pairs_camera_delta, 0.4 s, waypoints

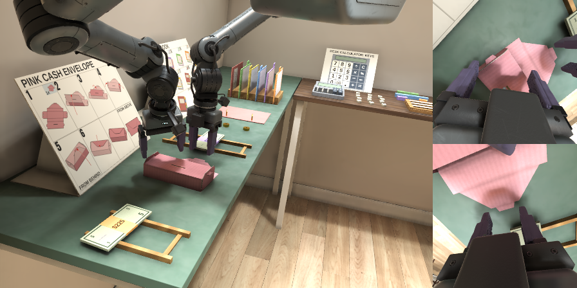R -44 11 1177, -9 92 37, -86 -26 43, 52. L -148 13 1069, -9 75 65, 93 -17 33, 92. Base. Camera 489, 9 -93 -37

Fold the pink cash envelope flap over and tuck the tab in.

R: position x=-2 y=+22 z=+23 rotation rx=+0.6 ry=-6.5 rz=-2.6 | L: position x=+36 y=+4 z=-11 rotation rx=+9.1 ry=+26.0 rz=+15.3 | base forward=+0 left=+0 turn_left=+0.0
